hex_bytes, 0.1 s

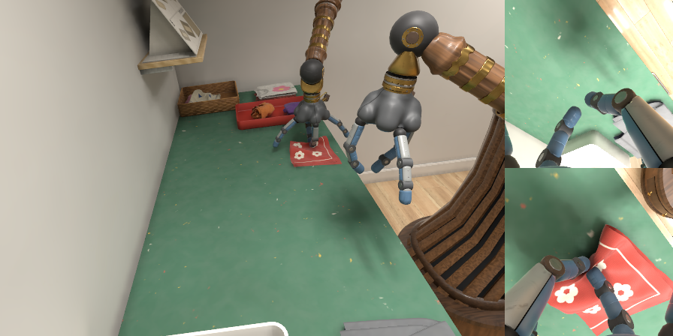R 165 622 1155, -1 100 7, 10 7 -99, 0, tips 0 -11 179, 139 0 161, 1 8 176, -138 0 161. L 232 425 649, -18 98 -1, 98 18 10, 16, tips 0 6 176, 139 0 161, 0 -30 179, -140 0 160. Base. Camera 644, -5 52 85, 99 10 0

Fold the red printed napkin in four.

8028047BA7D27FA7FFFFF800800800800800800800800800800800800800800800800800800EB5800800800800800800800800800800800800800800800
